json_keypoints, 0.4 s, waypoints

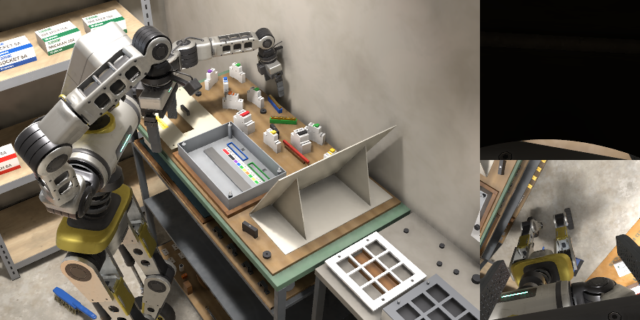R 297 -167 533, 0 0 -100, 0 -100 0, 110. L 421 676 112, 16 12 -98, 56 -83 -1, 110. Base. Camera 664 -1083 1281, -16 74 -66, 98 19 -3
{"right": {"points": [297.3, -167.2, 652.9, 297.5, -102.0, 533.0, 297.4, -232.0, 532.8]}, "left": {"points": [401.8, 662.6, 229.4, 457.5, 622.6, 111.4, 384.6, 730.2, 112.1]}, "base": [0.0, 0.0, 0.000]}

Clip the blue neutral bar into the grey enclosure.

{"right": {"points": [297.4, -167.1, 652.9, 297.5, -101.9, 533.0, 297.5, -231.9, 532.8]}, "left": {"points": [401.1, 662.5, 150.8, 458.6, 623.0, 33.5, 385.5, 730.5, 33.6]}}
